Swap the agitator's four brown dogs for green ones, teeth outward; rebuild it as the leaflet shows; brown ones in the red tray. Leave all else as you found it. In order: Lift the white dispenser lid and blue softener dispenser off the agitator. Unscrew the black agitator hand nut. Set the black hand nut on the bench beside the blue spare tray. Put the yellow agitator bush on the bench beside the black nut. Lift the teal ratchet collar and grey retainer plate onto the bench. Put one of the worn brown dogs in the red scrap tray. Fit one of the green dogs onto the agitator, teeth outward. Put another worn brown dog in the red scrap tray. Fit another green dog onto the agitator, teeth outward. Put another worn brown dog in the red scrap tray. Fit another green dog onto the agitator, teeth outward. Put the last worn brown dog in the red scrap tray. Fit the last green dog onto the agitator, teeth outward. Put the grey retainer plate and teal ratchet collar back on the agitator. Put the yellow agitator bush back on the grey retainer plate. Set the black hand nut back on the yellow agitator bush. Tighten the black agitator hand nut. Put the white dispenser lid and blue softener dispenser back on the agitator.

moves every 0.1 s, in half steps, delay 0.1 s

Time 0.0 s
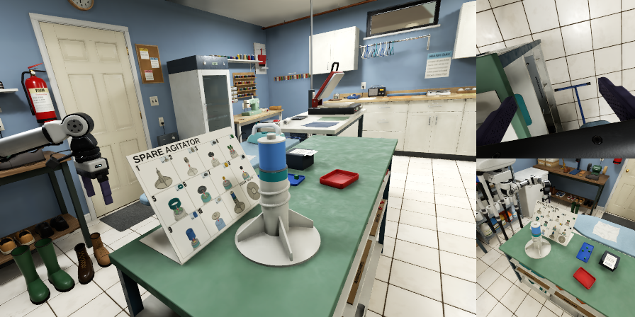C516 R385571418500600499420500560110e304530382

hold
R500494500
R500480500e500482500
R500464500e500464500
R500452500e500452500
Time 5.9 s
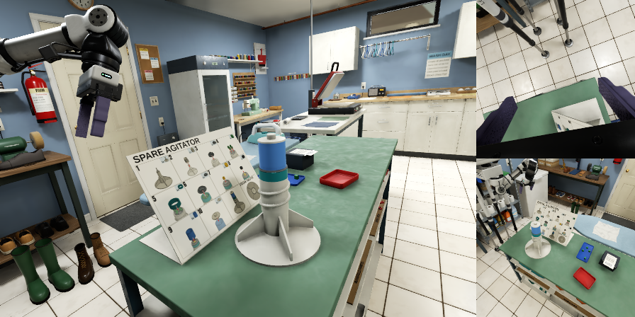C516 R421514370478591465428509568110e348480373

B500489504
B499489504
B499489504
B500489505
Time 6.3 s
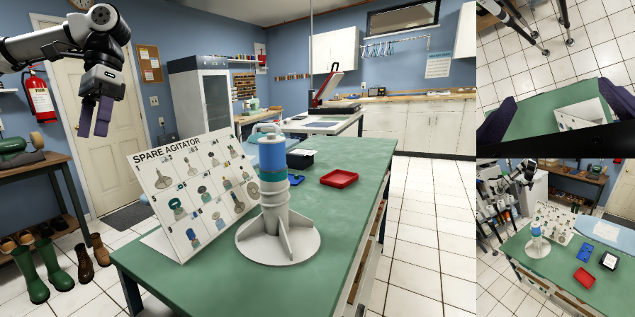C516 R424514368479591464427509567110e350480370

B500489505
B500489504
B500489503
B500490504
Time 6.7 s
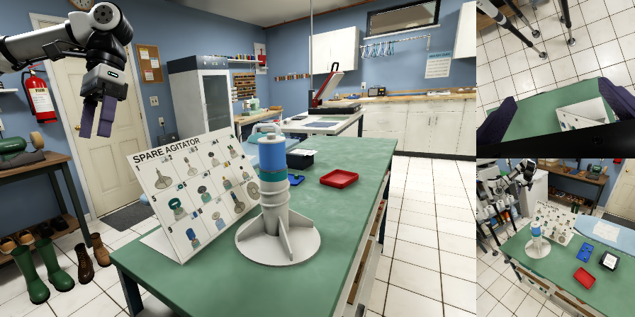C516 R426514367479591464426509566110e352480368

B500490504
B500491504
B499491503
B499492503
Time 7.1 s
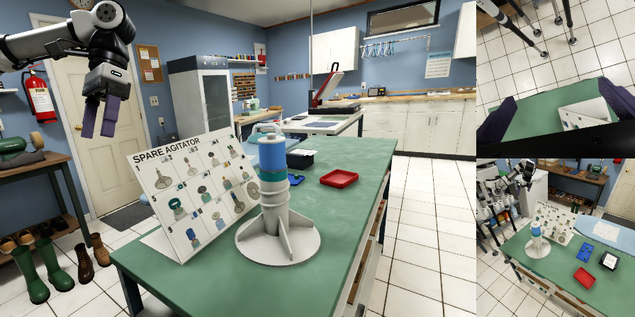C516 R428514366479591464425509566110e354480366

B500493503
B500494502
B500494502
B500495502
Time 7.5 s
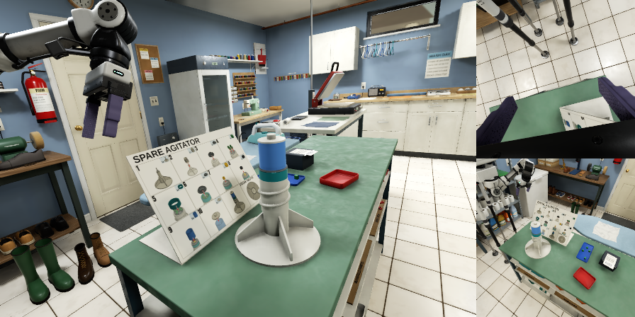C516 R430514364480591464425509565110e356480364

B500496502
hold
B500498500
hold
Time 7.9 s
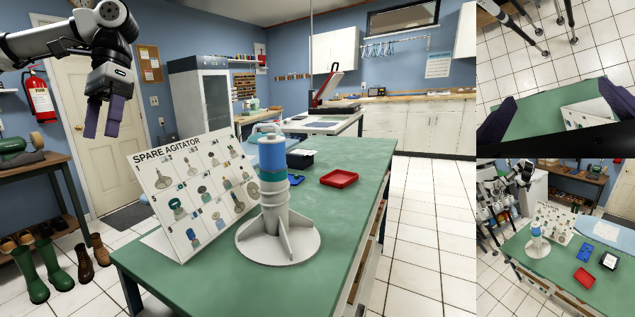C516 R430514364480591464424509565110e356480364

hold
hold
hold
hold
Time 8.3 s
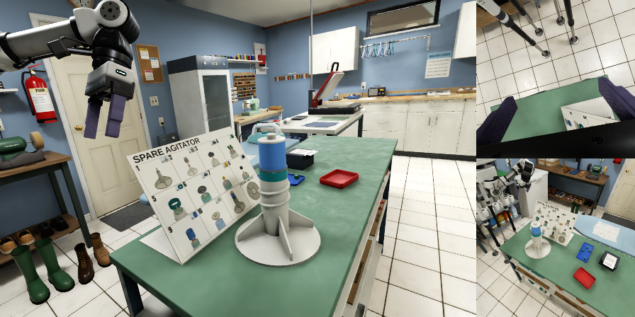C516 R431514364480591464424509565110e357480364

hold
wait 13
R500502494496508500500
R499502488490516501500
R499504480484524501500e514496505
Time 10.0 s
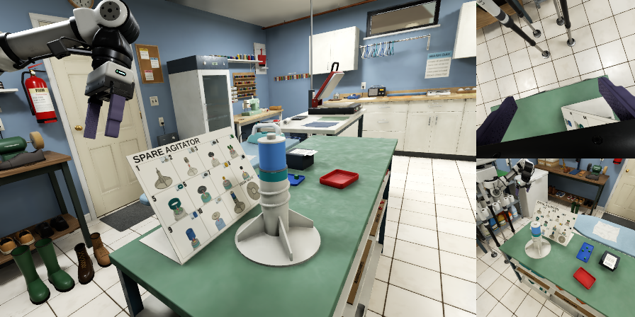C516 R431514363479590463427511567110e358481365

R497504478480528501500e514478495
R498504476480530501500e517468489
R498504476480530503500e521466489
R498506474480532503500e523464488
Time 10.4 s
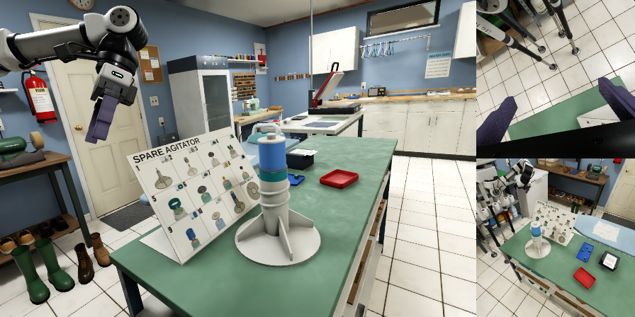C516 R430515358470584456441520578110e361476363

R498504476480530501500e523466488
R497504480484524501500e519476491
R499504488490514499500e512490497
R500502496496506500500
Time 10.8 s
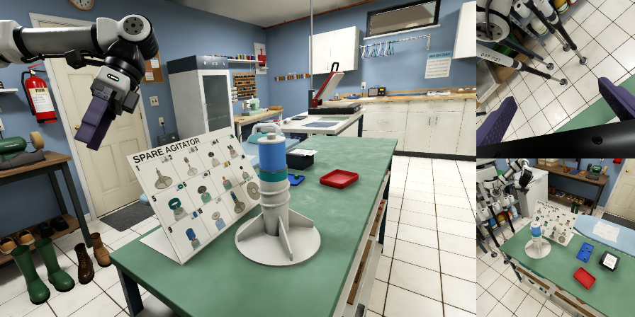C516 R430516354460578452457530585110e365471362

hold
R500500500
hold
hold
B504496500
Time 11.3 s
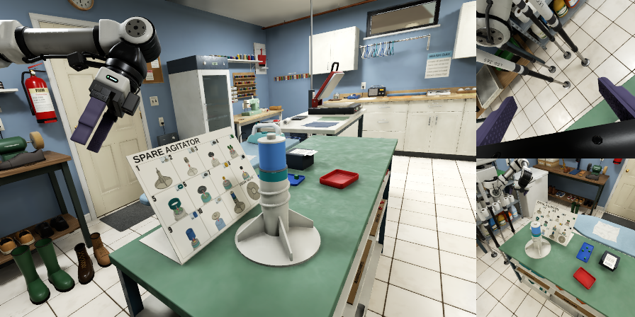C516 R430516353460578452458531585110e365471362

B511488500
B518479500
B525471500
B530465500
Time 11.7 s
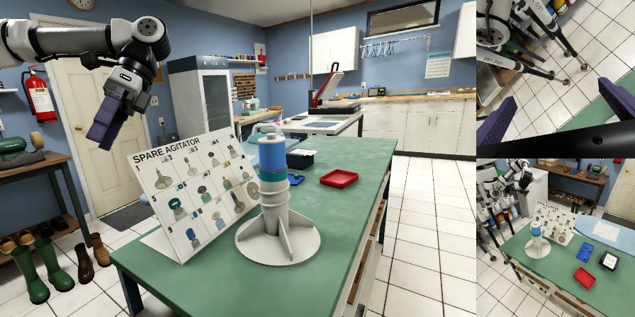C516 R440516355460578452458531585110e375471364

B532462500
B533462500
B532463501
B529467501
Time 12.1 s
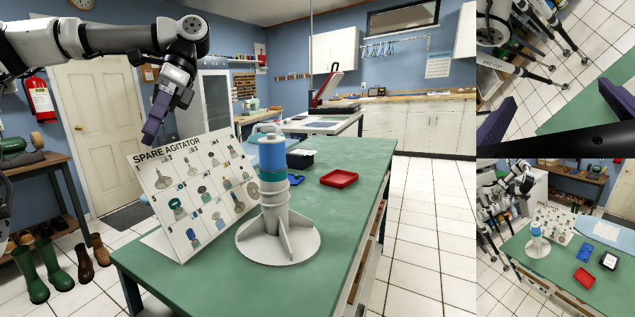C516 R460516360460578452458531585110e395471368

B524473500
B517480500
B509488500
hold
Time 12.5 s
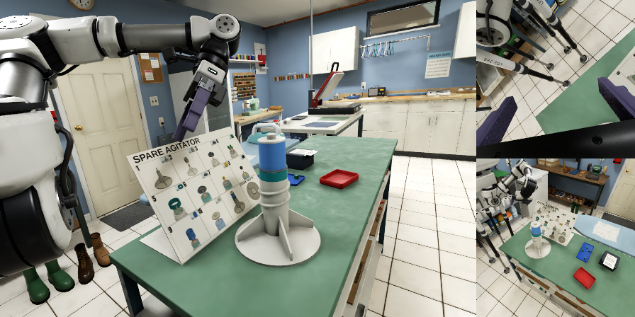C516 R472516362460578452458531585110e407471370

B500498501
B499495503
B498491505
B498487506
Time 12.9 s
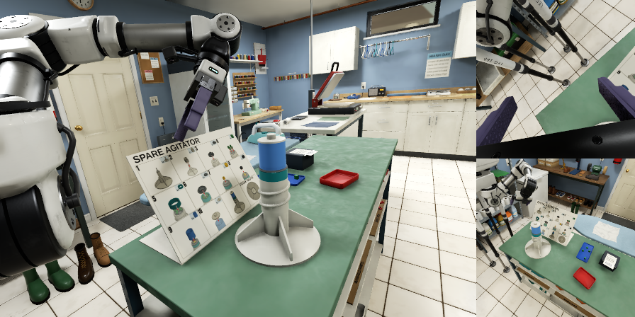C516 R472516361460578451457531585110e407471369

B498483507
B497480509
B496477510
B496474512
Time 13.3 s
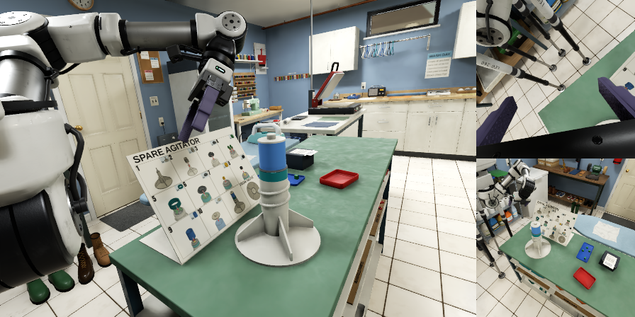C516 R476516358461578451455531584110e411471364

B496471513
B495469515
B495466515
B494464516
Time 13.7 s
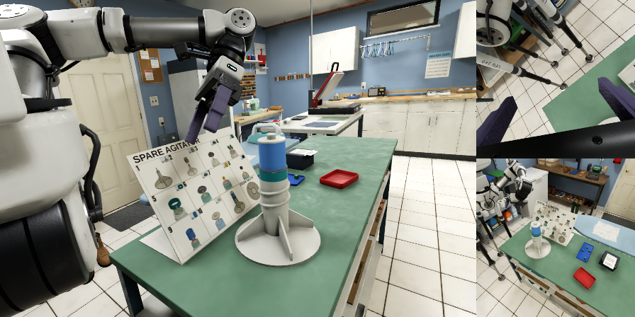C516 R482516352463578449452531582110e416471356

B494462517
B494460519
B494458520
B494456520
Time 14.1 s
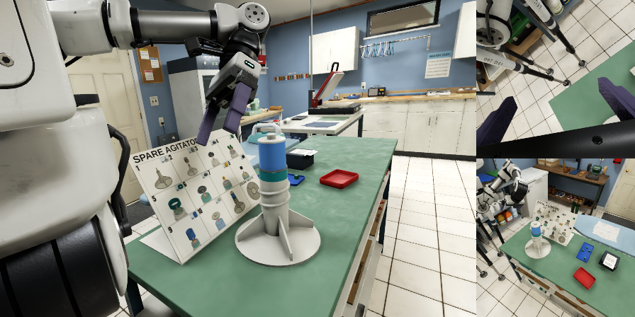C516 R489516346466578447448531579110e424471346

B493455520
B493454521
B493454522
B493453522
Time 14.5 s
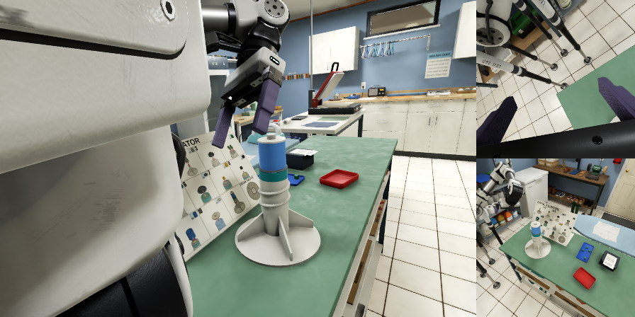C516 R499516339470578445443531576110e434471335

B493453522
B493453521
B493453521
B493453521
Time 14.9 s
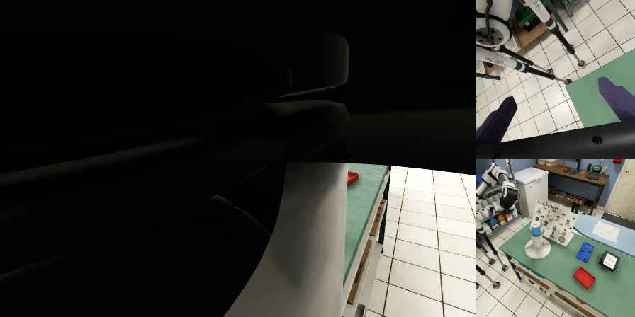C516 R509516332473578443438531572110e444471324

B493454521
B493455521
B494457520
B494458520
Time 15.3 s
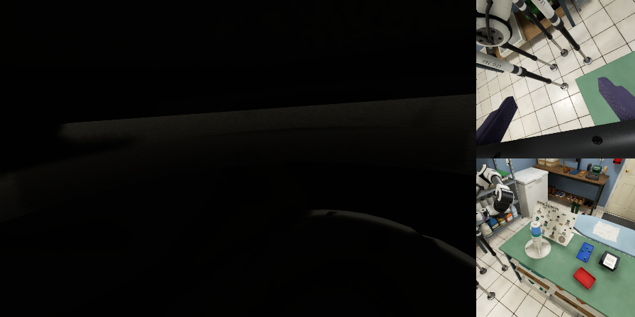C516 R519516326476578442434531568110e455471314

B494460519
B494462518
B494464516
B495466515
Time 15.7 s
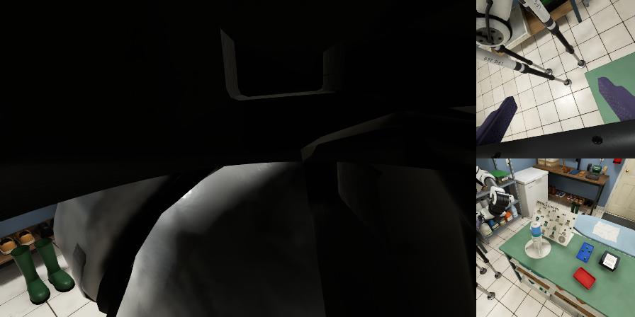C516 R528516322480578441431531565110e464471307

B495469514
B496472513
B496474512
B496477511
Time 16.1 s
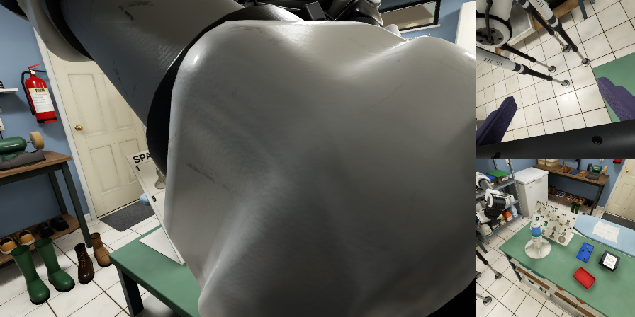C516 R535516319482578440428531562110e472471301

B496480509
B497484507
B498487506
B499491505
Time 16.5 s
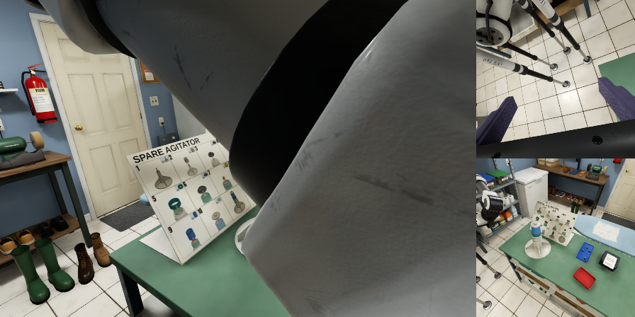C516 R539516317483578440427531560110e476471298

B499494503
hold
B500498501
B502497502
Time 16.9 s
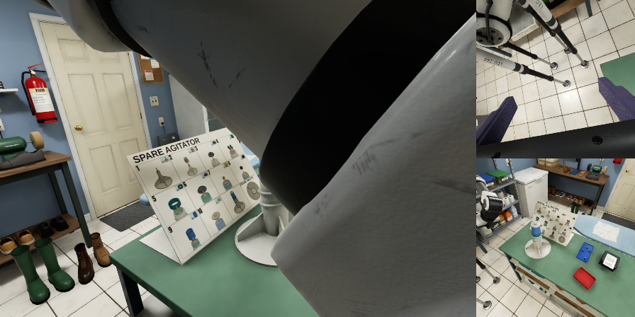C516 R540516317484578439426531560110e477471297

B504494503
B505491505
B507488507
B508485509
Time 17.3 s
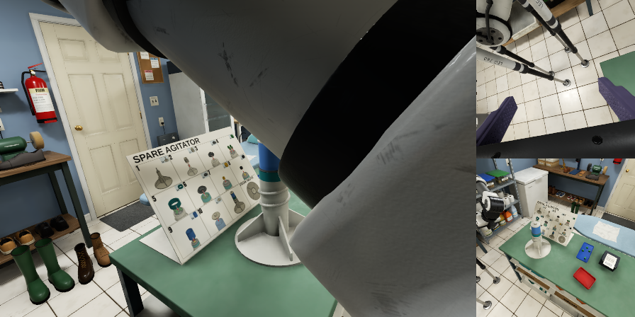C516 R541516319484578439425531559110e479471298

B510482510
B511480511
B512478513
B514476514
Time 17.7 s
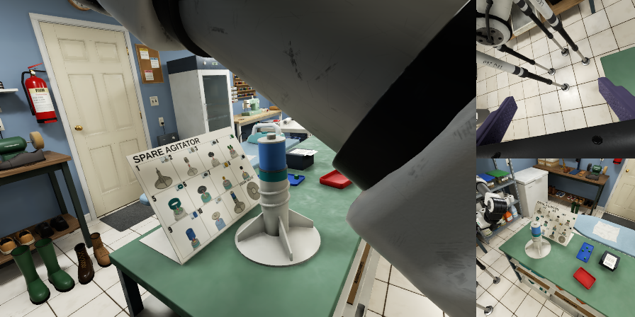C516 R546516323486578439424531557110e484471301

B515473516
B517471517
B518469518
B519467519
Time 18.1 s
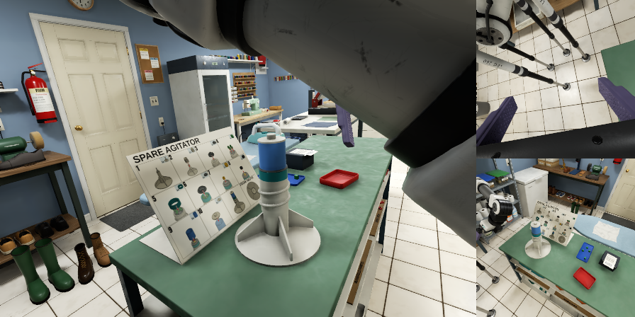C516 R551516329489578438421531553110e489471303

B520465520
B521463522
B522462523
B523460524
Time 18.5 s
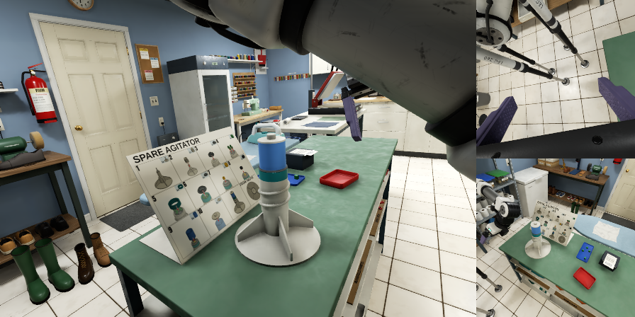C516 R559516338493578438418531548110e500471309

B524459524
B525457525
B525456525
B526455526
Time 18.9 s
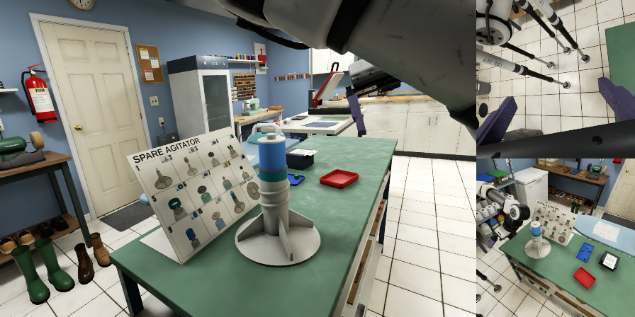C516 R566516349498578437415531542110e510471316

B527455527
B527454527
B527453527
B527453528
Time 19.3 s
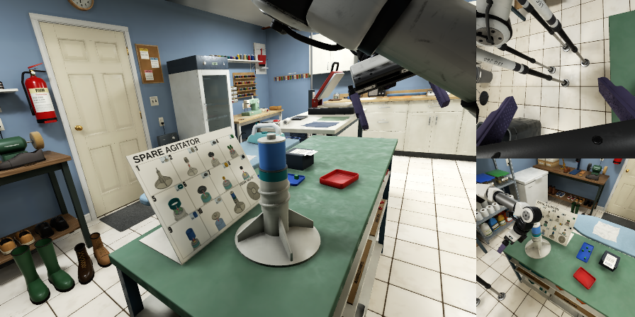C516 R574516361503578437412531535110e520471324

B528453528
B528453528
B528453528
B527453528
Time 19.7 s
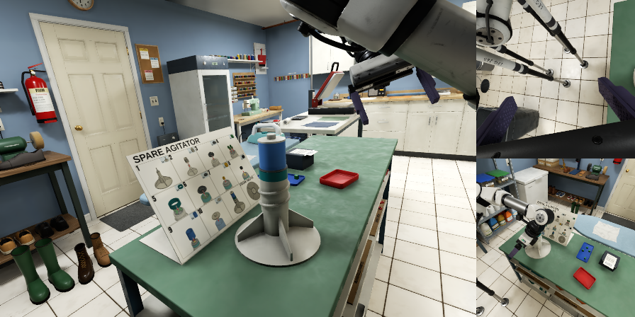C516 R580516374508578438409531528110e530471333

B527453527
B526454527
B526455526
B526456526
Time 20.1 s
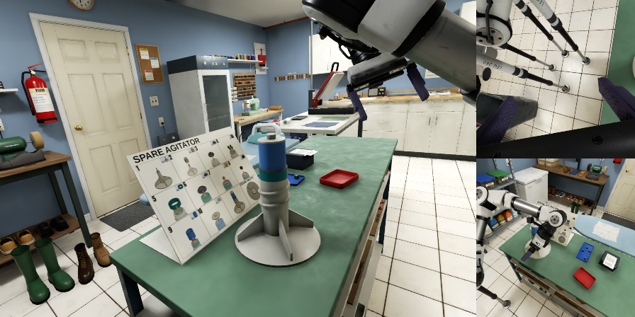C516 R585516388513578439407531520110e539471342

B525456525
B524458525
B524459524
B523461523
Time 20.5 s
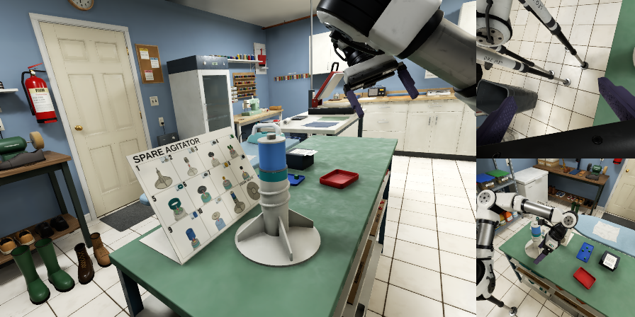C516 R589516400517578440406531514110e546471351

B522462522
B520464521
B519466520
B518468519
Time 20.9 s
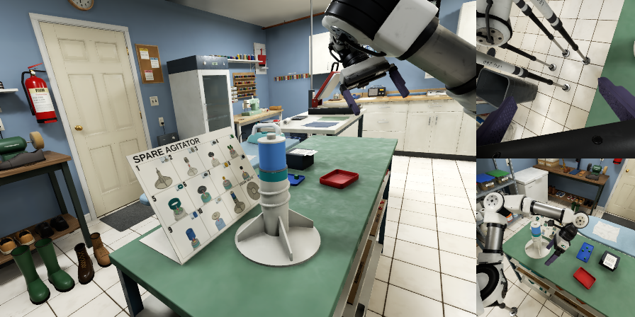C516 R592516411521578441405531508110e552471359

B518470518
B516472516
B515474515
B513477513
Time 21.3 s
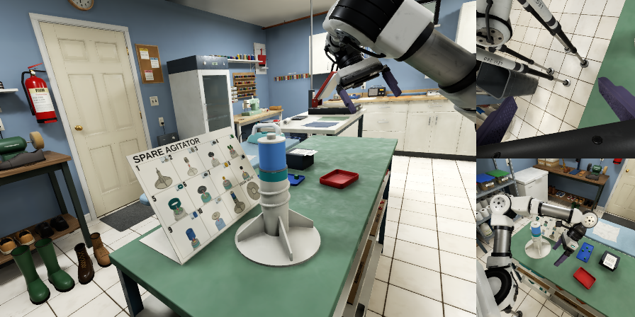C516 R593516419523578442405531504110e555471365

B512479512
B510482511
B509484509
B507487507
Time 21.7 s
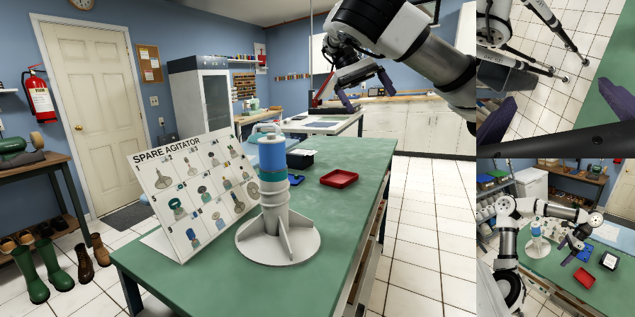C516 R594516425525578443405531500110e559471371

B506490506
B504493505
B503495503
hold
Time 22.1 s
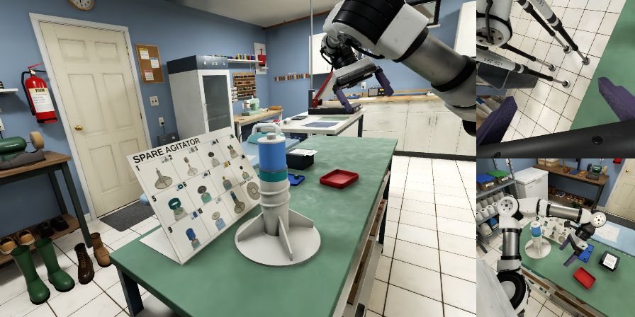C516 R595516428526578443405531499110e560471373

hold
hold
hold
hold
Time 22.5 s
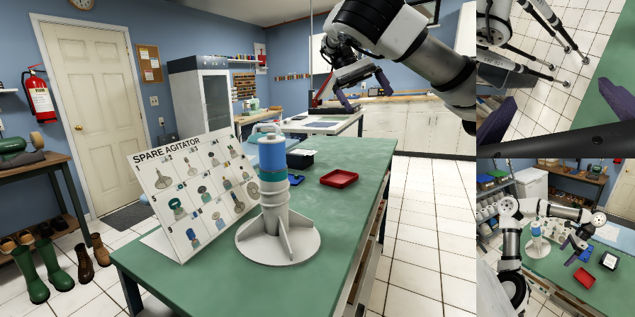C516 R595516428526578443405531499110e560471373

hold
R484502493508486505500e488520471
R463504481515470509495e474546438
R438506466519452513500e470566404
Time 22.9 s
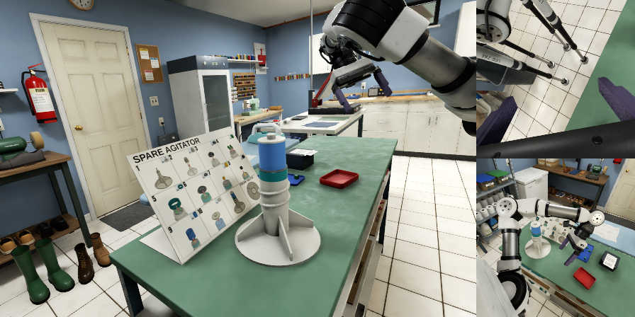C516 R591517427529582450405528491110e557475367

R419506456519438515490e480572386
R403506449517426517500e504554374
R393504445515422519495e531524374
R390504442511420521500e546506383
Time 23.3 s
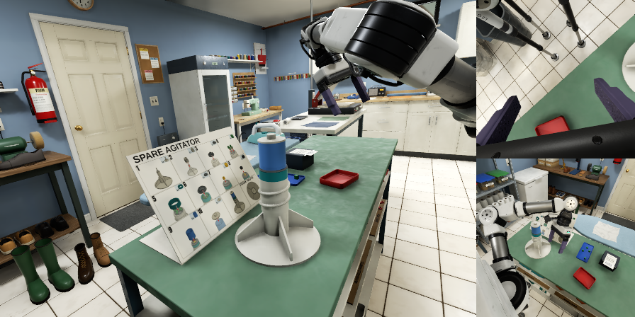C516 R572518417537590478417521448097e557486342

R388504440507420522495e553496399
R386506440505420522500e548502417
R384506440502422524500e542504435
R384508438498426524500
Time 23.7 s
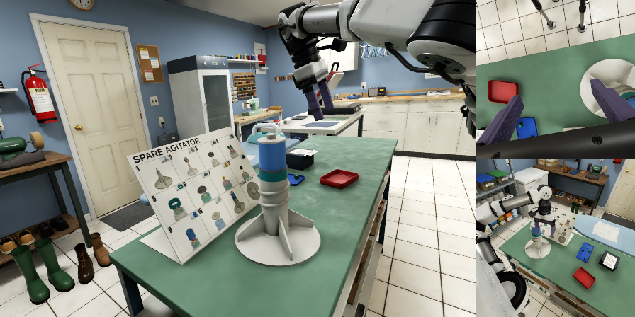C516 R548519404528596501457513411092e567486324

R384508436494432524496e526502466
R392508439492444524500
R401510445490456523500
R425508459490468523500e506498494
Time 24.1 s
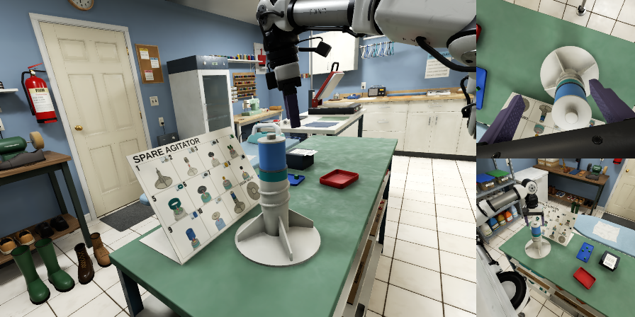C516 R526521391511599504496505400088e572486318

R448506470491480521500e502502496
R473502486493492514500
R490502497496498506500
R498500502
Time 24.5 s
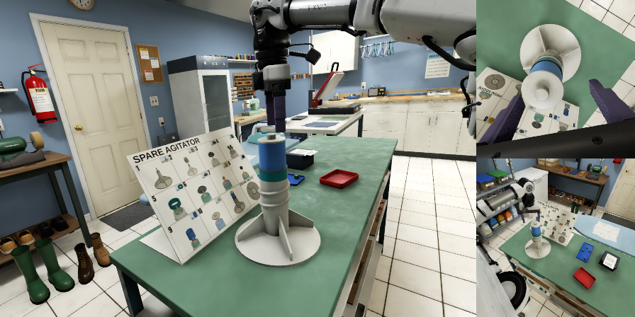C516 R519522387501600500505500400088e572486318

hold
R500500504
R497508518
R492518532
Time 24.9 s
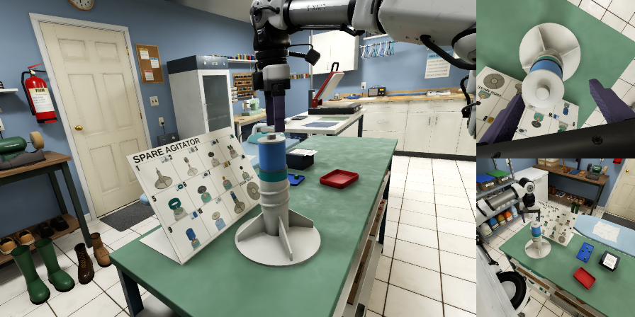C516 R518522388500600500505500400088e571486319

R490536529
R493552518
R497562508
R500564504
